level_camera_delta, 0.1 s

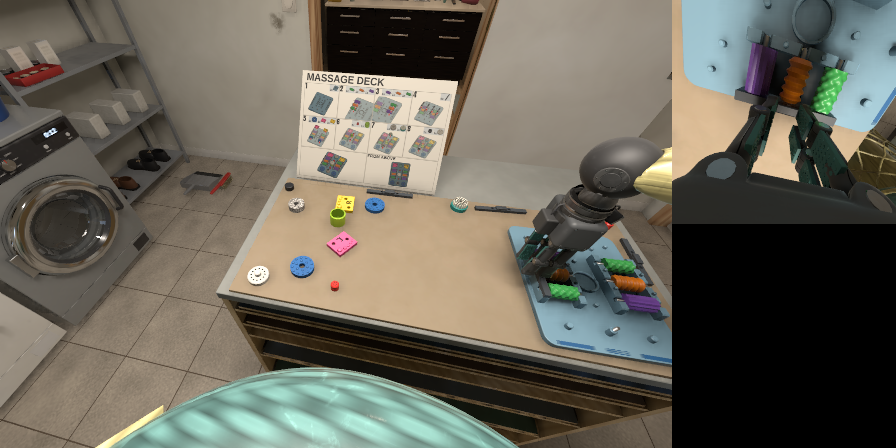R 408 467 336, 1 100 1, -18 1 -98, 27. Camera 538, 0 73 69, 100 0 0

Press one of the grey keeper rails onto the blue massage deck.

R500498499500500500515
